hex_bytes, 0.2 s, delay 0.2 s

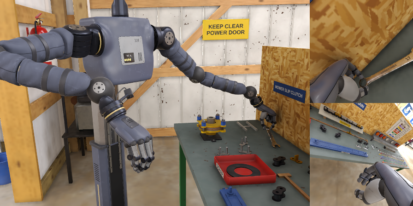R -52 331 667, -1 100 0, 86 1 -51, 17, tips 15 31 125, 21 63 126, 4 63 125, -12 63 122, -28 65 110. L 618 510 1431, -1 100 0, -99 -1 16, 9, tips 17 -30 124, 16 -64 125, 6 -45 63, -10 -43 56, -22 -42 51. Base. Camera 553, -1 24 97, 100 3 0

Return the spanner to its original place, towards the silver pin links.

800800800800800800D318008008008008008008008008008008008008008008007FC800877800800800FFF800800800800800800800800800800800800800800800800800800
